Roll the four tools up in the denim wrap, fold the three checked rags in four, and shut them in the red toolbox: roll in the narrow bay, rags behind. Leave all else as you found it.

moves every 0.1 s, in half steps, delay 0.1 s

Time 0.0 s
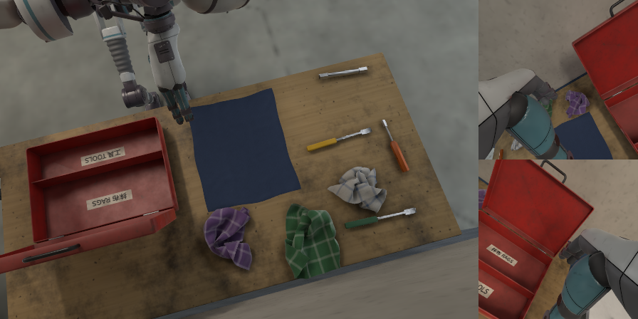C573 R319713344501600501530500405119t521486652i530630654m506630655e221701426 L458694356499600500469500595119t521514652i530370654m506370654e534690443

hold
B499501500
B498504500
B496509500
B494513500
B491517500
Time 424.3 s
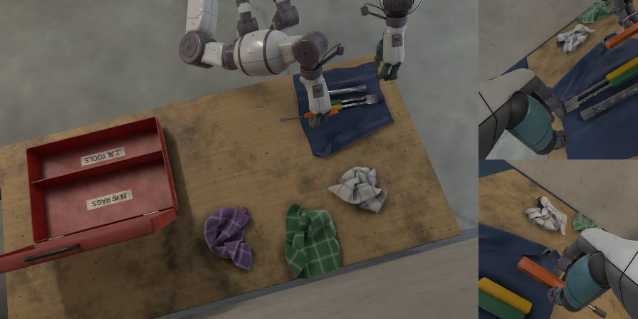C573 R563783383500600500518500402017t522540653i530578654m506577654e460781443 L622783424500600499481501598026t521465654i530419655m506419655e658800530

R573502536500502500500 L554492528500498500500
R573502536 L551496525
R573504536e560496498 L549496524
R573506536e559496499 L549498524
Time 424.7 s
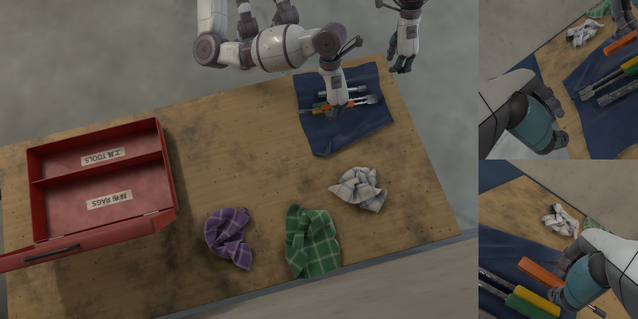C573 R578784390500600500518500402017t522540653i530578654m506577654e473782443 L633782429500600498480501598026t521465654i530419655m506419655e664798538

R573504536500502500500e560498500 L549498524
R568508535e559500502 L547498523
R560514529 L543498522
R547520523 L535498519
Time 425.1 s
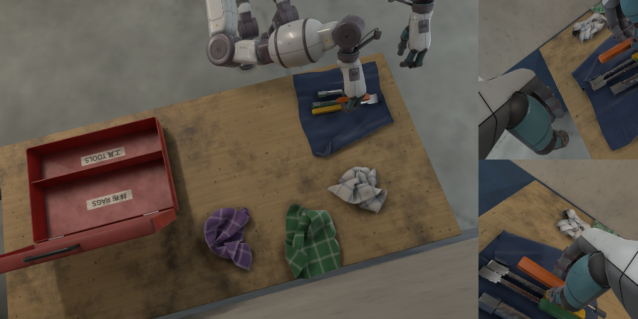C573 R590785397500600500517500401017t522540653i530578654m506577654e482782443 L642782433500600499480501598026t521465654i530419655m506419655e667798544

R535524517e519496501 L527500517
R525524510e500482493 L523500513
R515518506e497484493 L514500507
R508512506e501498498 L509500504
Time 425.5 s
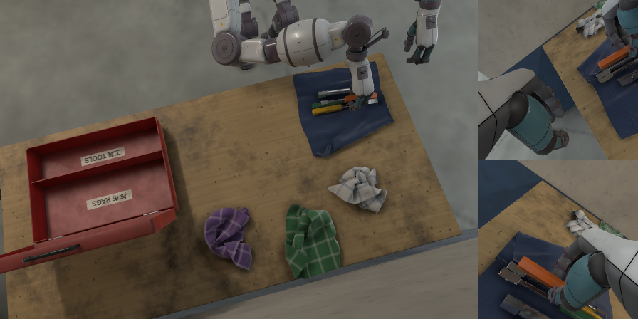C573 R597790400500600500517500401017t522540653i530578654m506577654e487780443 L647782437500600499480501598026t521465654i530419655m506419655e670797550

R505504503e502502501
R502502501
hold
hold
hold
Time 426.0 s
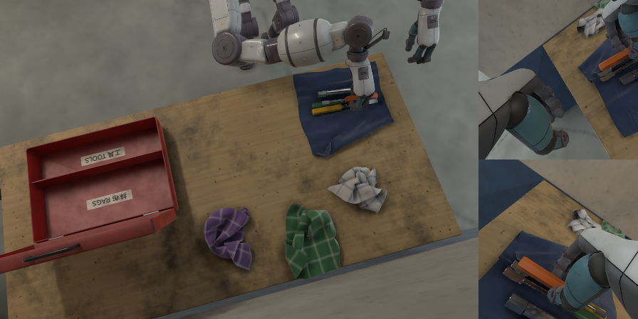C573 R598791400500600500517500401017t522540653i530578654m506577654e487780443 L648782437500600499480501598026t521465654i530419655m506419655e670796550

R500502500
R500504500
R498506499
R498508499
R497512501
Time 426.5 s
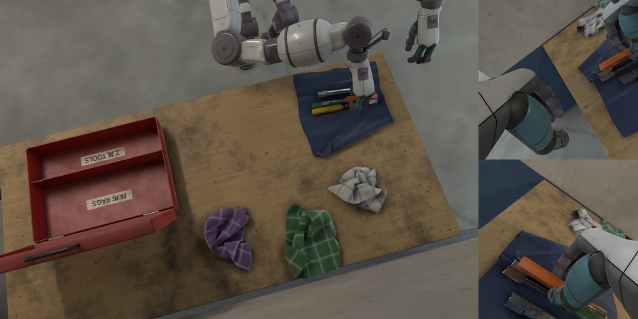C573 R598792400500600500517500401017t522540653i530578654m506577654e487781443 L648782437500600499480501598026t521465654i530419655m506419655e670796550

R497512501
R497512501
R498512499
R497512501
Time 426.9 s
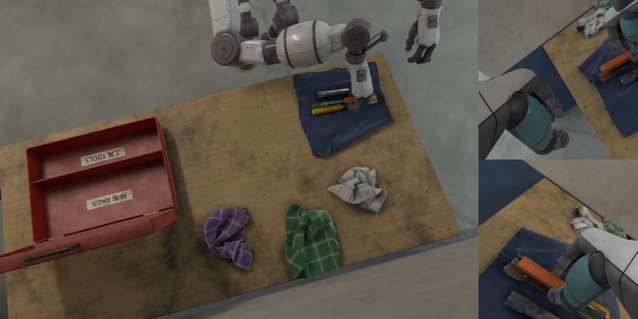C573 R597794400500600500517500401017t522540653i530578654m506577654e486782444 L648782437500600499480501598026t521465654i530419655m506419655e670796550

R498508499
R498504499
R500500500
hold
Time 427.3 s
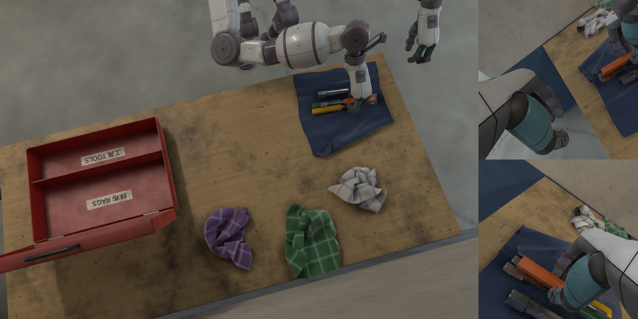C573 R597796400500600500517500401017t522540653i530578654m506577654e485783444 L648782437500600499480501598026t521465654i530419655m506419655e670796550

hold
Rt501521493i499486496
hold
hold
